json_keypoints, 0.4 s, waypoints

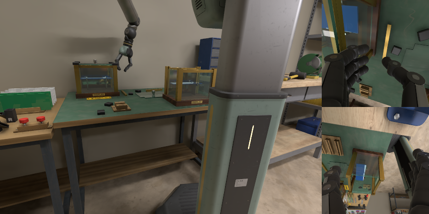R 405 -261 1089, -14 27 -95, -87 -50 -2, 126, tips 0 -76 145, 23 74 147, 0 74 147, -23 74 147. L 539 463 954, -8 25 -97, 27 -93 -26, 24, tips 0 21 145, 23 -20 147, 0 -20 147, -23 -20 147. Base. Camera -596 359 1027, 95 -14 -29, -14 -99 3
{"right": {"points": [421.5, -293.8, 1203.5, 468.6, -224.8, 1090.6, 341.7, -297.2, 1087.9], "thumb": [0.0, -75.7, 144.9], "index": [23.0, 74.0, 146.9], "middle": [0.0, 74.0, 146.8], "ring": [-23.0, 74.0, 146.9]}, "left": {"points": [548.4, 433.5, 1070.3, 545.1, 443.2, 948.7, 533.1, 483.8, 960.2], "thumb": [0.0, 21.4, 144.9], "index": [23.0, -20.2, 146.8], "middle": [0.0, -20.1, 146.7], "ring": [-23.0, -19.9, 146.7]}, "base": [0.0, 0.0, 0.000]}

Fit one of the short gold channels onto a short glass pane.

{"right": {"points": [421.5, -293.6, 1203.6, 468.6, -224.6, 1090.7, 341.8, -297.0, 1088.0], "thumb": [0.0, -75.5, 145.5], "index": [23.0, 73.9, 147.0], "middle": [0.0, 73.9, 146.9], "ring": [-23.0, 73.9, 147.0]}, "left": {"points": [554.9, 430.5, 1043.7, 550.8, 442.9, 923.0, 540.7, 478.0, 932.8], "thumb": [0.0, 19.3, 144.9], "index": [23.0, -18.1, 146.8], "middle": [0.0, -19.0, 146.7], "ring": [-23.0, -18.8, 146.7]}, "base": [0.1, 0.0, -0.001]}
